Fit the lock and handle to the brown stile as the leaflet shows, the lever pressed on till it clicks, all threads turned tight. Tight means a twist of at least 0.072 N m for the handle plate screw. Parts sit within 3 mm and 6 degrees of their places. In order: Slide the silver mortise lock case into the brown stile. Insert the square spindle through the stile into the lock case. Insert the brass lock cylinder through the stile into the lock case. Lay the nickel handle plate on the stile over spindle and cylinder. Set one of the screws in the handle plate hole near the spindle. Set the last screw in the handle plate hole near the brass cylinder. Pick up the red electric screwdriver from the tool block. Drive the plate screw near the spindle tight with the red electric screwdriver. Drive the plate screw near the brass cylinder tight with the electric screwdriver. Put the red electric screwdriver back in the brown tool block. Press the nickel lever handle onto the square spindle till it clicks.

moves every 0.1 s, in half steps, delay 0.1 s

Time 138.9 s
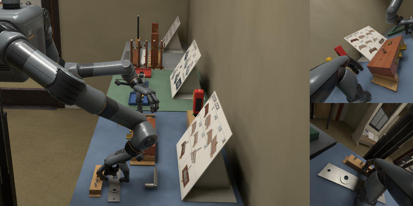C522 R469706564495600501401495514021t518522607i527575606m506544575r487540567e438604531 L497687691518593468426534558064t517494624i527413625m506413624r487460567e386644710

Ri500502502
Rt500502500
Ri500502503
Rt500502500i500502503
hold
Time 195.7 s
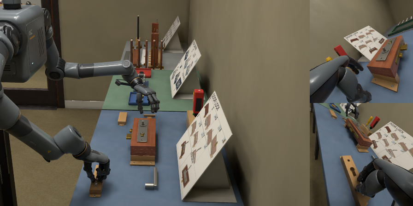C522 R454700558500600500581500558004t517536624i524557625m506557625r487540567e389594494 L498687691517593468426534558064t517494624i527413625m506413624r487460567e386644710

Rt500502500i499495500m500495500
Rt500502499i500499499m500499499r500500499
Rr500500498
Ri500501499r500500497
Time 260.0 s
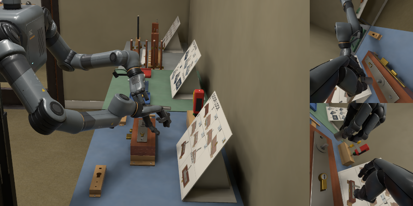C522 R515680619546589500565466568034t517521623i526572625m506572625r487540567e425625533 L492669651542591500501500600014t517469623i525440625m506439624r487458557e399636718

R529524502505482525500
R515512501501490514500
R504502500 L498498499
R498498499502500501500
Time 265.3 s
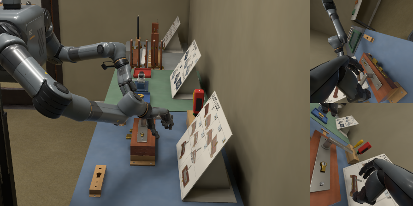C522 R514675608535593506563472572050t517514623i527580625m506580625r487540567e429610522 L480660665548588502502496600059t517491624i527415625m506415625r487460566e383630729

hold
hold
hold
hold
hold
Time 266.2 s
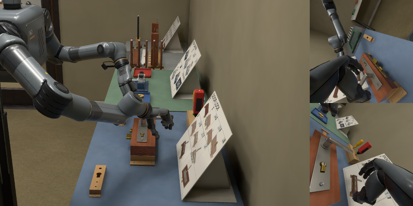C522 R514675608535593506563472572050t517514623i527580625m506580625r487540567e429610522 L480660665548588503502496600060t517491624i527415624m506415625r487460566e383630729

hold
hold
hold
hold
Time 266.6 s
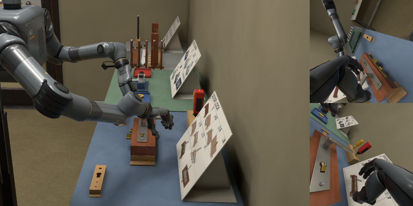C522 R514675608535593506563472572050t517514623i527580625m506580625r487540567e429610522 L480660665548588503502496600060t517491624i527415624m506415625r487460566e383630729

done
